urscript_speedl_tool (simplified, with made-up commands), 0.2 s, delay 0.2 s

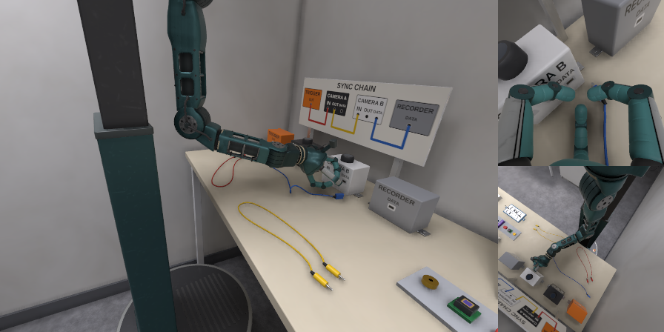R 306 332 681, 79 61 -7, -50 57 -65, 21, tips 0 -18 136, 16 9 136, -16 9 136. Base. Camera 377, 2 38 92, 100 -4 0

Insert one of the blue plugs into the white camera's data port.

speedl(in_tool([0.000, -0.002, 0.000, 0.01, -0.90, 0.83]), a=5)
rq_move(219)
set_thumb([0.000, 0.000, 0.000])
set_index([0.000, 0.000, 0.000])
set_middle([0.000, 0.000, 0.000])
set_base([0.000, 0.000, 0.00])
